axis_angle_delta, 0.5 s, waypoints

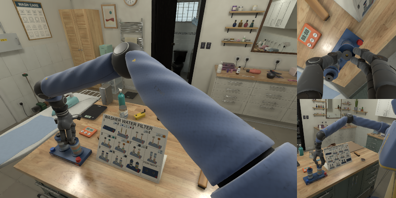R 824 275 161, 0 1 -100, -100 6 0, 28, tips 0 -25 176, 15 28 179, -15 23 177. Base. Camera 146 -23 780, 83 -22 -51, -25 -97 0

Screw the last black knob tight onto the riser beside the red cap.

position: 0.0 0.0 -0.1; rotation: -0.04 -0.06 -1.00 6.8; gripper: 1.1; thumb: 0.0 0.8 -0.3; index: 0.0 -1.0 -0.3; middle: 0.0 -0.3 -0.1
base: 0.0 0.0 0.0
